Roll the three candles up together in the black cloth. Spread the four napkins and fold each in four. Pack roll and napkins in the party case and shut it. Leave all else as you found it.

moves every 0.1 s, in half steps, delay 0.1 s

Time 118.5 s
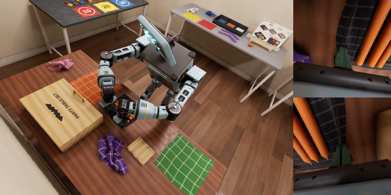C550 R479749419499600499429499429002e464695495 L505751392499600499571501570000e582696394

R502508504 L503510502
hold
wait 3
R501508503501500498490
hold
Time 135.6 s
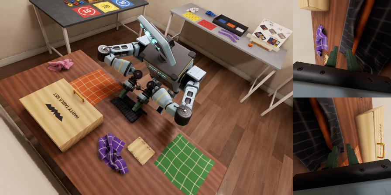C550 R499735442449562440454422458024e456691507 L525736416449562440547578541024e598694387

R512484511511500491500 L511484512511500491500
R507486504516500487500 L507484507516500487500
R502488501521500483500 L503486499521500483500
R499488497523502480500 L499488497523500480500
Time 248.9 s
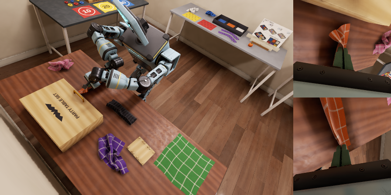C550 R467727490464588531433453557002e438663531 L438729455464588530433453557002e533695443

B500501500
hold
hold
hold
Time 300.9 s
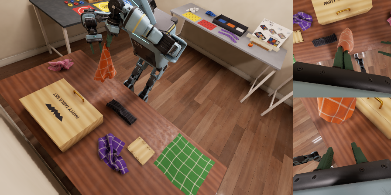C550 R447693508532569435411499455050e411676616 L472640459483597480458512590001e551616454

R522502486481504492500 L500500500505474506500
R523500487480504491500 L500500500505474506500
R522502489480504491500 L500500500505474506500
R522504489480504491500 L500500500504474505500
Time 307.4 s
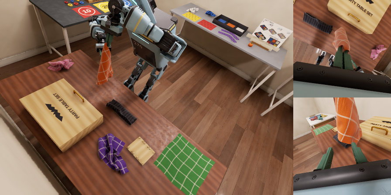C550 R463694498533522408406500466050e417692620 L472640459484597480409493541001e552614455

R501486496 L500500500502486504500
R502484497 L500500500502484504500
R501482498498502499500 L500500500503484502500
R499482497 L500500500505482503500
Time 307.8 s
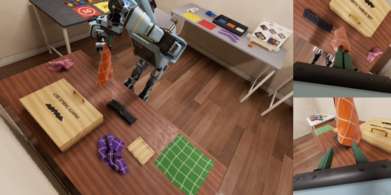C550 R463691498533521408406500466050e416692619 L472640459483596480405490531001e552614455

R501484496500500500500 L500500500504482505500e502492504
R502482494 L500500500502482504500
R501482496 L500498500502482504500
R501482496 L500498500502482504500
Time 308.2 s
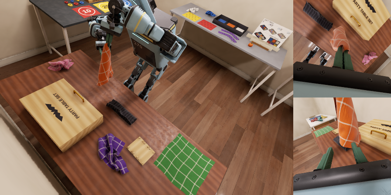C550 R463687497533521408406500466050e415692617 L472640459483596480402487517001e552613456

R501484496 L500500500503482502500
R501484496 L500500500505484503500
R499482497 L500500500504484505500
R501482496 L500500500502482504500
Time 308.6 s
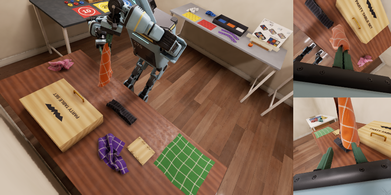C550 R463684496533521408406500466050e415691615 L472640459483597480401484506001e552613456

R501482496e494490491 L500500500503482502500
R501484496e494490491 L500500500503482502500
R501484496 L500502500502482504500
R501484496498500499500 L500500500502482504500
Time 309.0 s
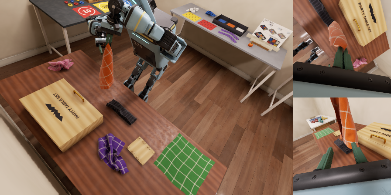C550 R463680495533521408406500466050e413689613 L472640459484597480402481490001e552612456

R499482497 L501500498504484505500
R499482497 L500500500504484505500
R501482496 L500500500503482502500
R501484496 L500500500503482502500
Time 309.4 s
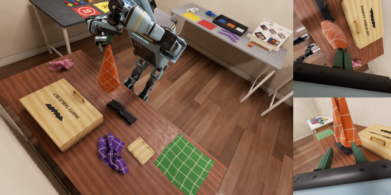C550 R463676494533520408406500467050e413688611 L472640459483596480405479478001e553612456

R501486496 L500500500502484504500
R501488496 L500500500502488504500
R501490498 L500498500502492501500
R500492500 L500500500502494501500
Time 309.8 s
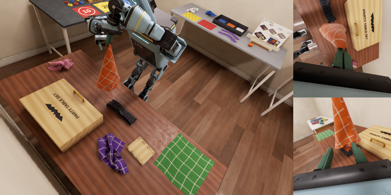C550 R463673494533520408406500466050e412688609 L472640459483597480408477467001e553612456

hold
hold
hold
hold
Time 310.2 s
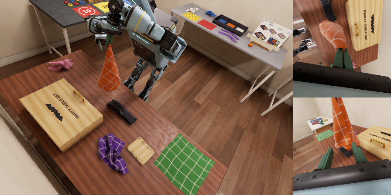C550 R463672494533520408406500466050e412688609 L472640459483597480409477465001e553612456

hold
hold
hold
hold
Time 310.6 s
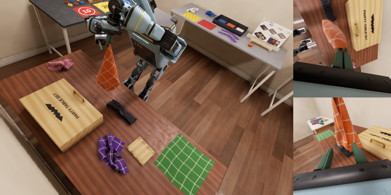C550 R463672494533520408406500466050e412688609 L472640459483597480409477465001e553612456

hold
hold
hold
hold
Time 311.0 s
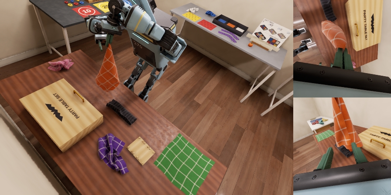C550 R463672494533520408406500466050e412688609 L472640459483597480409477465001e553612456

hold
hold
hold
hold
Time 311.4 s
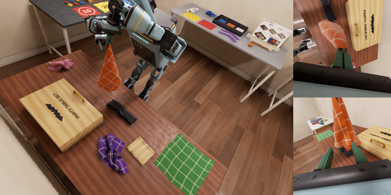C550 R463672494533520408406500466050e412688609 L472640459483597480409477465001e553612456

hold
hold
hold
hold
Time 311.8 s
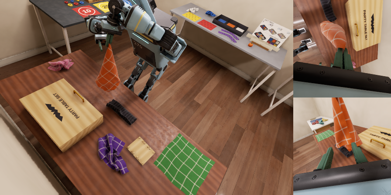C550 R463672494533520408406500466050e412688609 L472640459483597480409477465001e553612456

hold
hold
hold
hold
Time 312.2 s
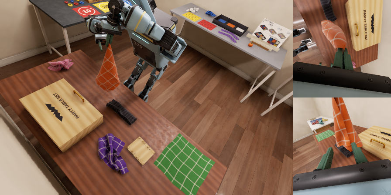C550 R463672494533520408406500466050e412688609 L472640459483597480409477465001e553612456

hold
hold
hold
hold
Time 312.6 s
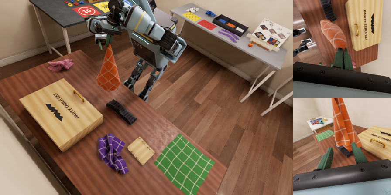C550 R463672494533520408406500466050e412688609 L472640459483597480409477465001e553612456

hold
hold
hold
hold
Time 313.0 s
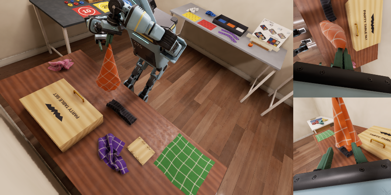C550 R463672494533520408406500466050e412688609 L472640459483597480409477465001e553612456

hold
hold
hold
hold
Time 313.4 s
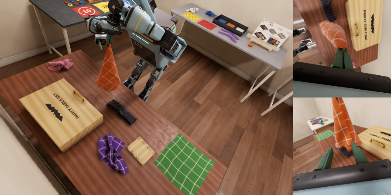C550 R463672494533520408406500466050e412688609 L472640459483597480409477465001e553612456

hold
hold
hold
hold
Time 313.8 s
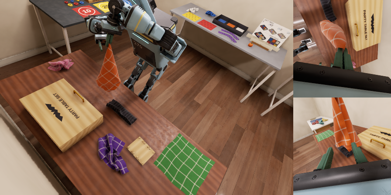C550 R463672494533520408406500466050e412688609 L472640459483597480409477465001e553612456

hold
hold
hold
hold
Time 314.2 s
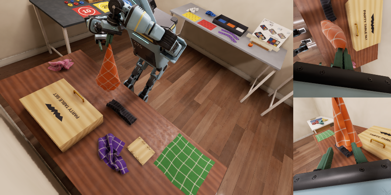C550 R463672494533520408406500466050e412688609 L472640459483597480409477465001e553612456

hold
hold
hold
hold
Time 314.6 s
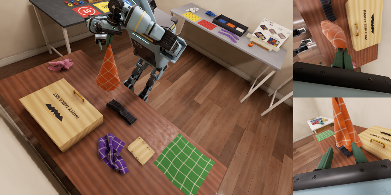C550 R463672494533520408406500466050e412688609 L472640459483597480409477465001e553612456

hold
hold
hold
hold
